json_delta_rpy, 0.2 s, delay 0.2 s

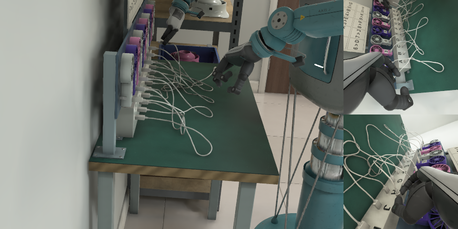R 467 -473 135, 43 -16 -89, 35 94 0, 1, tips 18 35 107, 18 57 108, 7 45 62. L 498 191 201, 48 12 -87, -22 97 1, 18, tips 17 -24 106, 17 -70 108, 7 -44 75. Base. Camera 940 1234 605, -27 -88 -39, -96 27 6

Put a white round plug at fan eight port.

{"right": {"position": {"x": 4.5, "y": -2.1, "z": 0.0}, "grip": 0.00, "thumb": {"thumb_x": -0.6, "thumb_y": -6.8, "thumb_z": 3.6}, "index": {"index_x": -1.2, "index_y": 5.1, "index_z": 3.6}}}
